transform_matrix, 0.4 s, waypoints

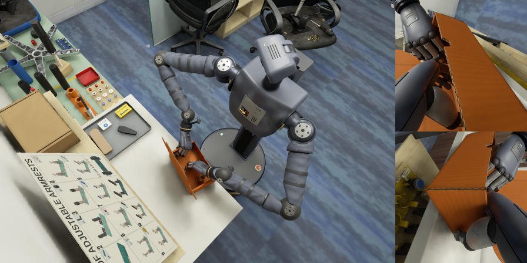R 421 -165 762, 64 -13 -76, 24 97 4, 5, tips 12 37 123, 21 56 124, 4 58 124, -13 58 122, -27 60 109. L 444 -20 758, 48 -16 -86, 25 97 -4, 57, tips 13 -11 124, 19 -83 125, 4 -83 125, -12 -84 122, -28 -86 110. Base. Camera 763 204 2015, -36 -28 -89, -71 70 7
right matrix: -0.732 0.241 0.637 0.421 0.206 0.970 -0.131 -0.165 -0.649 0.036 -0.760 0.762; gripper: 0.005; thumb: 0.012 0.037 0.123; index: 0.021 0.056 0.124; middle: 0.004 0.058 0.124; ring: -0.013 0.058 0.122; little: -0.027 0.060 0.109
left matrix: -0.840 0.247 0.482 0.444 0.193 0.968 -0.158 -0.020 -0.506 -0.040 -0.861 0.758; gripper: 0.057; thumb: 0.013 -0.011 0.124; index: 0.019 -0.083 0.125; middle: 0.004 -0.083 0.125; ring: -0.012 -0.084 0.122; little: -0.028 -0.086 0.110
base: 0.000 0.000 0.000

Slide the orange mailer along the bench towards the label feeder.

right matrix: -0.726 0.186 0.662 0.458 0.164 0.982 -0.096 -0.158 -0.668 0.038 -0.743 0.761; gripper: 0.000; thumb: 0.016 0.051 0.119; index: 0.020 0.053 0.123; middle: 0.004 0.056 0.123; ring: -0.012 0.055 0.121
left matrix: -0.854 0.193 0.484 0.472 0.151 0.981 -0.125 -0.012 -0.498 -0.033 -0.866 0.755; gripper: 0.056; thumb: 0.015 -0.012 0.124; index: 0.021 -0.081 0.125
